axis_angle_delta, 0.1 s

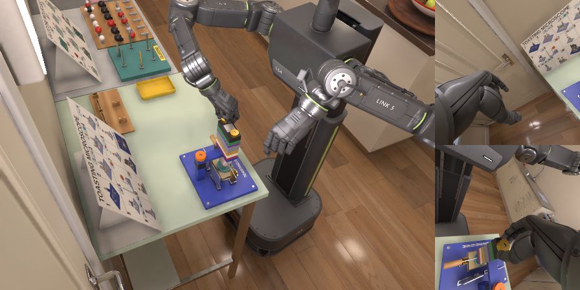R 407 8 248, 0 0 -100, -59 80 0, 21, tips 13 21 105, 20 55 106, 5 55 106, -8 33 55, -18 33 50. L 471 280 420, 0 0 -100, -100 4 0, 33, tips 13 -8 105, 12 -70 105, 5 -37 62, -9 -34 56, -18 -32 50. Base. Camera 926 606 1046, -41 -50 -76, -81 58 6

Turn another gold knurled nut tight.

right position: 0.0 0.0 -0.1; rotation: -0.01 0.01 -1.00 10.2; gripper: 0.4; thumb: 0.1 1.4 -0.4; index: -0.1 -0.7 -0.2; middle: 0.0 -0.7 -0.3; ring: 0.0 0.0 -0.3; little: 0.0 0.0 -0.2
left position: 0.0 0.0 0.0; rotation: 0.93 0.37 0.04 0.1; gripper: 3.3; thumb: 0.0 0.0 0.0; index: 0.0 0.0 0.0; middle: 0.0 0.0 0.0; ring: 0.0 0.0 0.0; little: 0.1 0.0 -0.1
base: 0.0 0.0 0.0
